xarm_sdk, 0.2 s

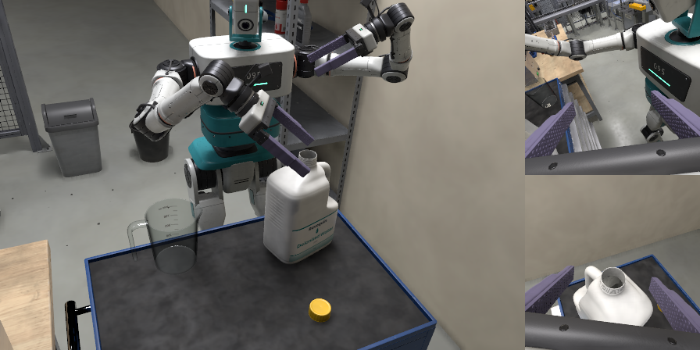R 656 -80 268, 42 67 -62, 85 -53 0, 128. L 335 113 345, -25 -82 -51, -94 34 -9, 128. Camera 1402 -528 791, -75 35 -56, 39 92 4
right.set_servo_cartesian([655.7, -80.2, 268.0, 179.7, -52.0, 58.3])
right.set_gripper_position(848)
left.set_servo_cartesian([334.7, 113.5, 344.5, -170.4, -58.6, -118.3])
left.set_gripper_position(850)

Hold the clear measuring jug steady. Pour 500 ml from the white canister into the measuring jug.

right.set_servo_cartesian([639.7, -106.0, 291.5, 179.7, -52.1, 58.3])
left.set_servo_cartesian([336.5, 112.7, 343.1, -170.4, -58.8, -118.1])
